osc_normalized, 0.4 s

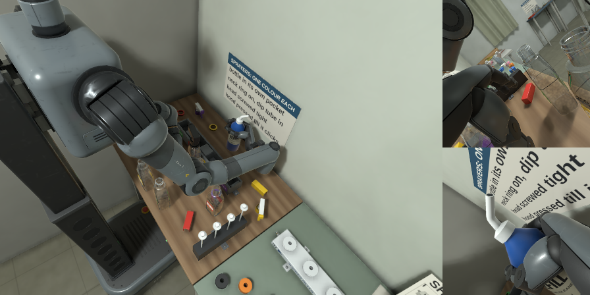R 518 -113 182, -44 90 5, 90 44 -4, 14, tips 17 28 121, 25 64 122, 6 52 122, -14 59 119. L 233 -120 110, -12 -32 -94, 34 88 -34, 96, tips 17 13 122, 29 -106 123, 6 -107 125, -18 -107 121. Base. Camera -44 -591 907, 48 43 -77, 74 -66 9

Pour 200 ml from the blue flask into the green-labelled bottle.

[-0.047, -0.003, 0.575, 0.118, 0.175, 0.128, 1.00, 0.000, 0.000, 0.000, 0.000, 0.000, 0.000, 0.000, 0.000, 0.000, 0.000, 0.000, 0.000, 0.000, 0.000, 0.000, 0.000, 0.000, 0.000, -1.00, 0.000, 0.000, 0.000, 0.000, 0.000, 0.000, 0.000, 0.000, 0.000, 0.000, 0.000, 0.000, 0.000, 0.000, 0.000]
